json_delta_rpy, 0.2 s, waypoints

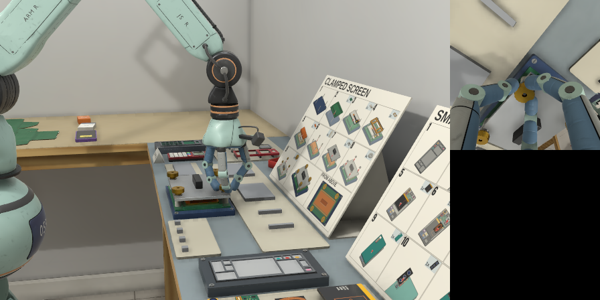R 464 -75 56, 1 0 -100, -99 -14 -1, 19, tips 0 -18 146, 16 -1 144, -10 16 145. Base. Camera 251 -1190 410, 18 95 -24, 98 -19 -1

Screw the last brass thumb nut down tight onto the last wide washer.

{"arm": {"position": {"x": -0.8, "y": 1.6, "z": 0.4}, "rotation": {"roll": 0.0, "pitch": 0.1, "yaw": -0.2}, "grip": 0.10, "thumb": {"thumb_x": 0.0, "thumb_y": -0.8, "thumb_z": -0.2}, "index": {"index_x": 0.6, "index_y": 1.1, "index_z": -0.1}, "middle": {"middle_x": -1.4, "middle_y": 0.2, "middle_z": 0.0}}, "base": {"forward": 0.1, "left": 0.3, "turn_left": 0.0}}
